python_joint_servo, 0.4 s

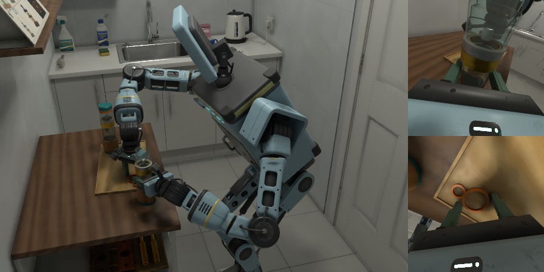R joints 133 27 -115 105 -86 69 37, 489 -110 23, 1 0 -100, 62 -78 0, 68. L joints 59 39 -40 118 -90 35 -40, 486 33 107, 29 -94 -15, -96 -29 -1, 58. Torso joints 324. Base. Camera 776 1268 939, -35 -81 -47, -91 41 -2
right.servo_j([2.324, 0.470, -2.001, 1.828, -1.498, 1.198, 0.638])
right.gripper.move(0.068)
left.servo_j([1.029, 0.676, -0.698, 2.056, -1.575, 0.605, -0.691])
left.gripper.move(0.058)
torso.move(0.324)
base.move(0.000, 0.000, 0.000)

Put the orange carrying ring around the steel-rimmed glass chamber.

right.servo_j([2.316, 0.469, -2.004, 1.826, -1.508, 1.191, 0.640])
right.gripper.move(0.050)
left.servo_j([1.027, 0.674, -0.705, 2.052, -1.582, 0.606, -0.697])
left.gripper.move(0.047)
